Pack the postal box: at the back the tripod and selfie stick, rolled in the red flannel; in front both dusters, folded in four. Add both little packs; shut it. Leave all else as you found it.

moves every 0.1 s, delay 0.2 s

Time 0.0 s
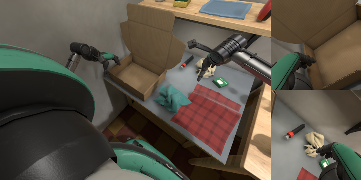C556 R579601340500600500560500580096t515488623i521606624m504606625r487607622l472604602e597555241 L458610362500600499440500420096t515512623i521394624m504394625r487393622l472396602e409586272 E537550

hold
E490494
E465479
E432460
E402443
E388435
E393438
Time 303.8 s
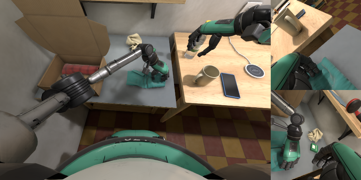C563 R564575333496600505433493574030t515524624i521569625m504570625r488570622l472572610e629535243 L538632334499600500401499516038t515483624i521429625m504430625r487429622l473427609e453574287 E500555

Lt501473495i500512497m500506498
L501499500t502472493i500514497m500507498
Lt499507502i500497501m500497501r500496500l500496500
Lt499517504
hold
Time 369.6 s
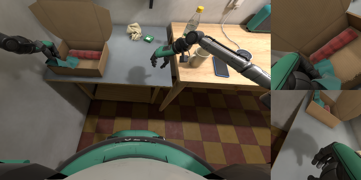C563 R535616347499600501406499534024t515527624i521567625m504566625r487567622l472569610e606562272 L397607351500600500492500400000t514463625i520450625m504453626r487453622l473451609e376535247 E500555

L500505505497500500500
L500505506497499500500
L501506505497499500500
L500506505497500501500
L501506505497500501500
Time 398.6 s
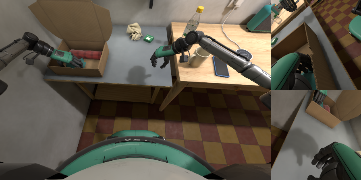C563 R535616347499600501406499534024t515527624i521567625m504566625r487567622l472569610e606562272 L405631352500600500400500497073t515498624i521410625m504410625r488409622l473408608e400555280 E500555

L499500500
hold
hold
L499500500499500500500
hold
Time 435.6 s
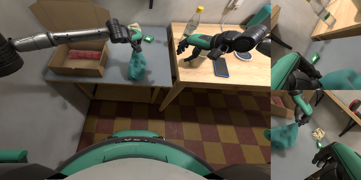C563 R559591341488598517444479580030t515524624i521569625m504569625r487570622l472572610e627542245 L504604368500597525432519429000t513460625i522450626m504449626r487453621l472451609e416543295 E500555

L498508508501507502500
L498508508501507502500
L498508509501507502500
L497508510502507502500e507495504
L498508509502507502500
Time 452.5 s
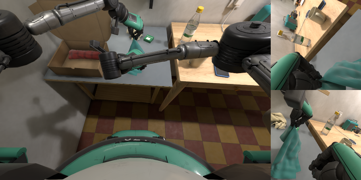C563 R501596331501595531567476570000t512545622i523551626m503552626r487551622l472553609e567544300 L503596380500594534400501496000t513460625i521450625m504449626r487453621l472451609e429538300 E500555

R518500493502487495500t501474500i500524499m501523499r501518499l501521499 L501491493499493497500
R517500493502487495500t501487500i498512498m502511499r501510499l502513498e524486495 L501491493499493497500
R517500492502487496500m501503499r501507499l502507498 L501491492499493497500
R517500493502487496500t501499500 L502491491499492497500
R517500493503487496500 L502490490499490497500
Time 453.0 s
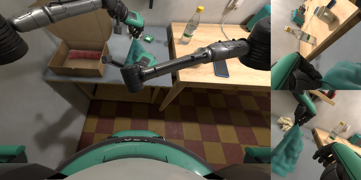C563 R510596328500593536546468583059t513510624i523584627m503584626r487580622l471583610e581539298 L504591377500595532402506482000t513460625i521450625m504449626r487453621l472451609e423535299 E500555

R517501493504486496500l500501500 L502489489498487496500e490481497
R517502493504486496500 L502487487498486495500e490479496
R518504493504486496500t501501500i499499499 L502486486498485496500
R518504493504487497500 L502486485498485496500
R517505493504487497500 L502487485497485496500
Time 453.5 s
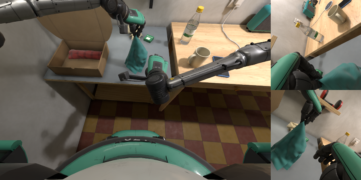C563 R519596324498591541521460589061t514509624i522585626m504585625r488585622l472587609e595533292 L505586371500596530408512462000t513460625i521450625m504449626r487453621l472451609e418527297 E500555

R516506494504486496500e532502474 L502487485497485496500
R516506494504486496500e533508468 L502488485498485495500
R516507494505486497500e533507465 L502489485498485495500
R516506494505486497500e530506461 L502489485498485496500
R516507493504489499500e528508459 L502492486498486496500
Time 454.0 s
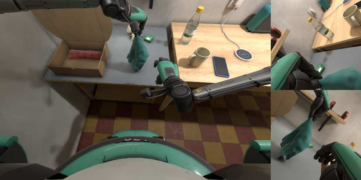C563 R528599321493588547495453588060t514509624i521584625m504585625r488585621l472587609e611532279 L505579363500597526423517438000t513460625i521450625m504449626r487453621l472451609e414521295 E500555

R516507493503491501500e524508458 L501493487499486495500
R515508494503492502500e520508459 L501494488499486495500
R515509494504492502500e517507460 L501493489499487495500
R515510493504491501500e513505462 L502494488499487496500
R515510493504491501500e509503467 L501495488499487496500
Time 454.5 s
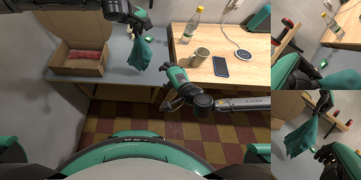C563 R536603318484585551477447581060t515509624i521584625m504585625r488585621l472587609e624536258 L506575356502597524444521420000t513460625i521450625m504449626r487453621l472451609e412521294 E500555

R514510494504492502500e507500473 L502494487500487495500
R512511494503492502500e504501479 L501497487499486495500
R509510495503492502500 L501497487499486496500
R507510496503492502500 L500499486499488496500
R505510496503494502500 L501500484501492498500
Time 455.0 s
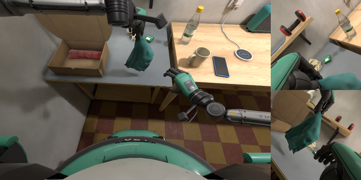C563 R543608314474581553466441573060t515509624i521584625m504585625r488585621l472587609e629537242 L507572350505597524468524408000t513460625i521450625m504449626r487453621l472451609e413521295 E500555

R504509496504496502500 L500501483502496499500
R502508496504497502500 L500502482502499500500e499497499
R502509496503497502500e499506500 L500503481502499500500
R502509496503497502500e499507500 L500503480502499500500
R502510496503497502500e499506503 L500506479502499500500
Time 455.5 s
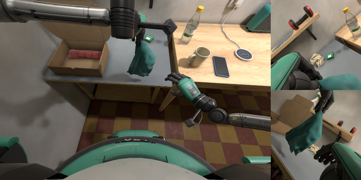C563 R545613312466576556461435565060t515509624i521584625m504585625r488585621l472587609e629538240 L507572341506596526481527406000t513460625i521450625m504449626r487453621l472451609e414522295 E500555

R501508499504497502500 L500505479502499500500
R501508498503498502500 L500506480501499499500
R500505499502499501500 L500504487501499500500
R500501499
hold
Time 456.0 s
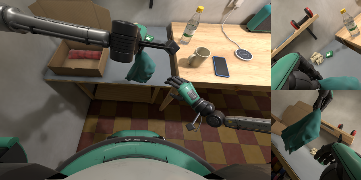C563 R546618311460571558460430559060t515509624i521584625m504585625r488585621l472587609e628541242 L507575330506595530483531406000t513460625i521450625m504449626r487453621l472451609e414523295 E500555

hold
R500500500
hold
hold
hold
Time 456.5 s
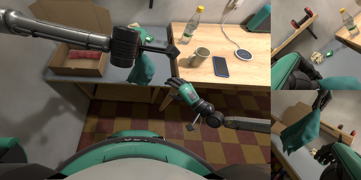C563 R546618311460571558460429558060t515509624i521584625m504585625r488585621l472587609e628541242 L507575329505595531483531406000t513460625i521450625m504449626r487453621l472451609e415523295 E500555

hold
hold
hold
hold
hold
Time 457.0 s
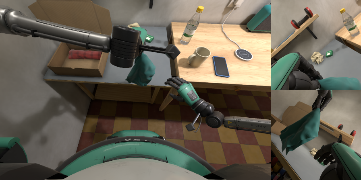C563 R546618311460571558460429558060t515509624i521584625m504585625r488585621l472587609e628541243 L507575329505595531483531406000t513460625i521450625m504449626r487453621l472451609e415523295 E500555

hold
hold
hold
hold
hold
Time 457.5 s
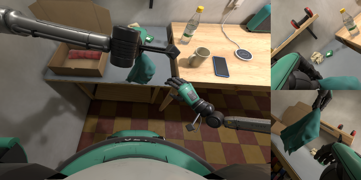C563 R546618311460571558460429558060t515509624i521584625m504585625r488585621l472587609e628541243 L507575329505595531483531406000t513460625i521450625m504449626r487453621l472451609e415523295 E500555

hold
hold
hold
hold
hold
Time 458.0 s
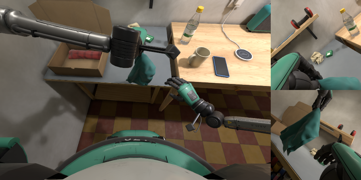C563 R546618311460571558460429558060t515509624i521584625m504585625r488585621l472587609e628541243 L507575329505595531483531406000t513460625i521450625m504449626r487453621l472451609e415523295 E500555

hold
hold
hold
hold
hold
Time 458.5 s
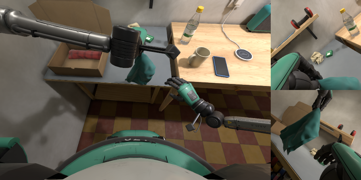C563 R546618311460571558460429558060t515509624i521584625m504585625r488585621l472587609e628541243 L507575329505595531483531406000t513460625i521450625m504449626r487453621l472451609e415523295 E500555

L500508499
L500517498
L500521497e503508502
L501519497
L501518498
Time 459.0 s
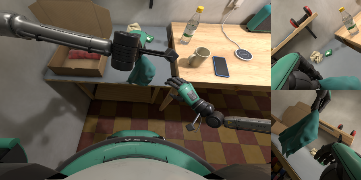C563 R546618311460571558460429558060t515509624i521584625m504585625r488585621l472587609e628541243 L507578329505595531483531406000t513460625i521450625m504449626r487453621l472451609e415525296 E500555

L500517498
L499516499
L500515500
L500514500
L500513499e502503501
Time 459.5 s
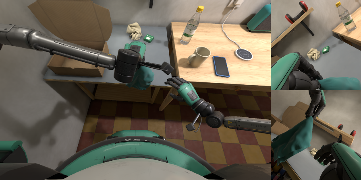C563 R546618310460571558460429558060t515509624i521584625m504585625r488585621l472587609e628541242 L507588328505595531483531406000t513460625i521450625m504449626r487453621l472451609e417530296 E500555

L500513500
L500513500
L500512500
L500510501
L500508501
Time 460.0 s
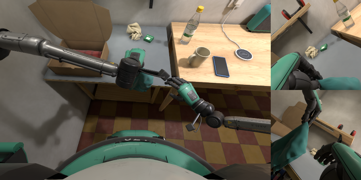C563 R546618311460571558460429558060t515509624i521584625m504585625r488585621l472587609e628541242 L507596328505595531483531406000t513460625i521450625m504449626r487453621l472451609e418533297 E500555

L500507501
L500505502
L499504503499501500500
L499503505
L499502507
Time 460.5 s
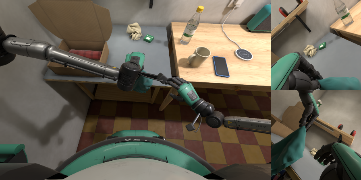C563 R546618311460571558460429558060t515509624i521584625m504585625r488585621l472587609e628541242 L507600329505595531483531406000t513460625i521450625m504449626r487453621l472451609e419536297 E500555

L499502509500501500500
L499502509
L499502509499501500500e499496500
L499502509499502500500
L499503509499503501500
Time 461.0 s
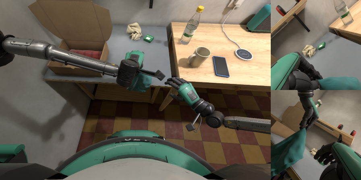C563 R546618311460571558460429558060t515509624i521584625m504585625r488585621l472587609e628541242 L507602332506595529481530406000t513460625i521450625m504449626r487453621l472451609e418536296 E500555

L499504509500503501500
L498505509500504502500
L498506508500504502500
L497506509500504502500
L497506509499504502500
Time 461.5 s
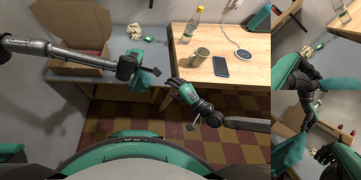C563 R546618311460571558460429558060t515509624i521584625m504585625r488585621l472587609e628541242 L506604337505596528476528407000t513460625i521450625m504449626r487453621l472451609e417535296 E500555

L497506510499504502500
L497507509500504502500
L496508509500504503500
L496508509500504503500e501497501
L496507509500504502500e502496501
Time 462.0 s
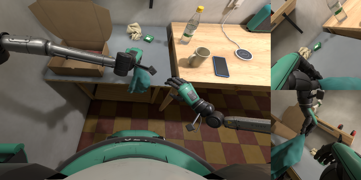C563 R546618311460571558460429558060t515509624i521584625m504585625r488585621l472587609e628541242 L505608342503596527468526409000t513460625i521450625m504449626r487453621l472451609e416535296 E500555

L497508509500504502500
L497507509500504502500
L497508508499504502500
L496507509499504502500
L496507509499504501500
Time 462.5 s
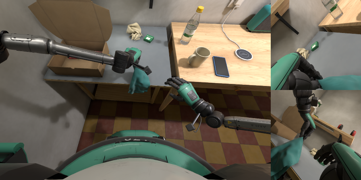C563 R546618311460571558460429558060t515509624i521584625m504585625r488585621l472587609e628541243 L503612347501596526460524412000t513460625i521450625m504449626r487453621l472451609e417534296 E500555

L496507508499505501500
L496507508499505501500
L497506509500505501500
L497507509500505501500
L496507508499505501500
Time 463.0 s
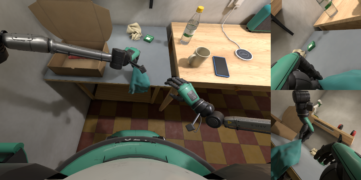C563 R546618311460571558460429558060t515509624i521584625m504585625r488585621l472587609e628541243 L501617352500597524452521415000t513460625i521450625m504449626r487453621l472451609e417534296 E500555

L496507508499505501500
L496507508499504501500
L496507508499504501500
L496507508499505501500
L496507508499505501500
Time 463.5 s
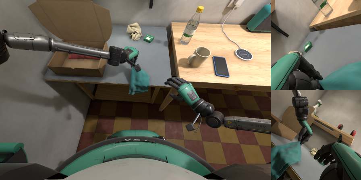C563 R546618311460571558460429558060t515509624i521584625m504585625r488585621l472587609e628541243 L499621356500597523444519419000t513460625i521450625m504449626r487453621l472451609e417535296 E500555

L496507508499505501500
L496506508499505501500
L498504505
hold
hold
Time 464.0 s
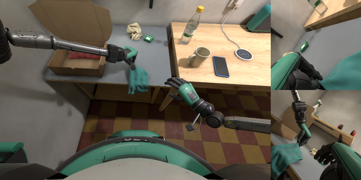C563 R546618311460571558460429558060t515509624i521584625m504585625r488585621l472587609e628541242 L497625361500598521436516425000t513460625i521450625m504449626r487453621l472451609e419534297 E500555

hold
hold
hold
hold
hold
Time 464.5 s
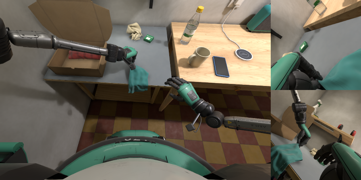C563 R546618311460571558460429558060t515509624i521584625m504585625r488585621l472587609e628541243 L497625361501598521436516425000t513460625i521450625m504449626r487453621l472451609e420534298 E500555

hold
hold
hold
L500501502
L501502505
L501503506
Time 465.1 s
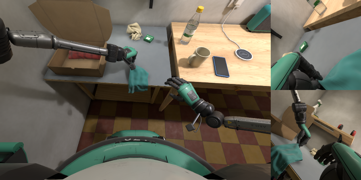C563 R546618311460571558460429558060t515509624i521584625m504585625r488585621l472587609e628541242 L497625361501598521436516425000t513460625i521450625m504449626r487453621l472451609e420534297 E500555

L501502506
L501502506
L501503506501500501500e508499503
L501503506e508499503
L502502507e507500502
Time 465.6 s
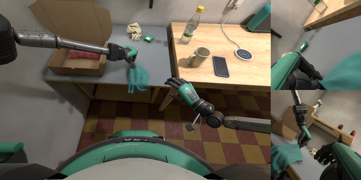C563 R546618311460571558460429558060t515509624i521584625m504585625r488585621l472587609e628541242 L497626364501598521436516425000t513460625i521450625m504449626r487453621l472451609e422535298 E500555

L501502507e505502501
L500502505
L500502503
L500501501
hold
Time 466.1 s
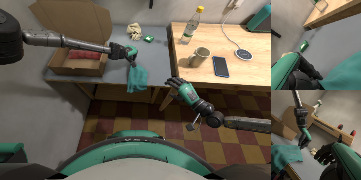C563 R546618311460571558460429558060t515509624i521584625m504585625r488585621l472587609e628541243 L498628367500598521436516425000t513460625i521450625m504449626r487453621l472451609e425535299 E500555

hold
hold
Li498517492m501509495r500499500
Lt504479491i499508496m501503497r500494501l499495501
Lt503498497i500493500m500492499r500490500l499488501
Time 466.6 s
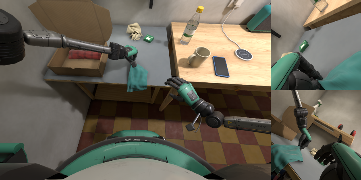C563 R546618311460571558460429558060t515509624i521584625m504585625r488585621l472587609e628541243 L498628368500598521436516425000t513460625i521450625m504449626r487453621l472451609e426536299 E500555

Lt502511499i500491499m500489499r500483500l499486500
Lt502514500i499485500m500488499r500486500l500485500
Lt501515501i499487500m500491500r501491500l501492499
Lt500506500i500493500m500496500l501495500
Lt500501500i500499500r500499500
